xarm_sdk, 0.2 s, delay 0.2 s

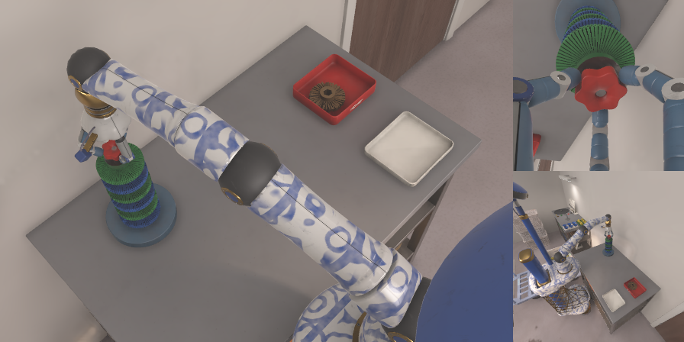R 701 122 288, 11 1 -99, 99 -6 11, 43, tips 0 -28 146, 27 16 147, -25 17 146. Base. Camera -2 368 1232, 41 -36 -84, -70 -71 -3
arm.set_servo_cartesian([700.8, 122.5, 288.1, 173.6, -1.0, 86.9])
arm.set_gripper_position(260)
arm.move_thumb(0.0, -27.7, 145.6)
arm.move_index(26.9, 15.8, 146.9)
arm.move_middle(-25.1, 16.7, 146.3)
base.move(0.0, 0.0, 0.0)

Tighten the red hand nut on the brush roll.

arm.set_servo_cartesian([702.4, 122.9, 289.0, 177.2, -6.9, 31.5])
arm.set_gripper_position(170)
arm.move_thumb(0.0, -10.5, 139.4)
arm.move_index(3.4, 2.8, 135.4)
arm.move_middle(-5.4, 1.4, 135.6)
base.move(0.1, 0.1, 0.0)
